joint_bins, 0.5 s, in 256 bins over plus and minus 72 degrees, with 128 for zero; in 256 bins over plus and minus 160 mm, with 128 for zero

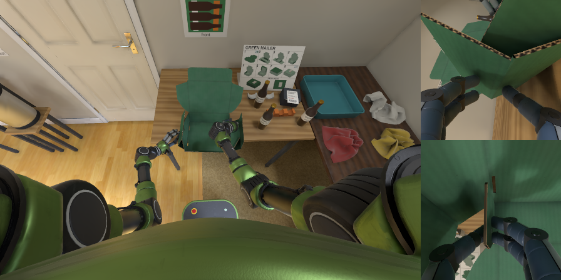R joints -22 11 72 -61 -77 -36, 638 -134 76, 69 -13 -71, 8 99 -10, 0, tips 0 -7 145, 12 7 146, -12 6 146. L joints 21 -1 71 57 -61 -90, 558 195 78, 70 -71 5, 0 -7 -100, 30, tips 0 24 145, 12 -23 147, -12 -23 147. Torso joints 725. Base. Camera 95 28 913, 45 -3 -89, -4 -100 2

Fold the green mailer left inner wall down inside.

121 124 115 108 130 169 0 128 128 128 128 128 128 128 128 128 124 129 133 117 129 132 60 128 128 128 128 128 127 128 128 128 128 128 128 128
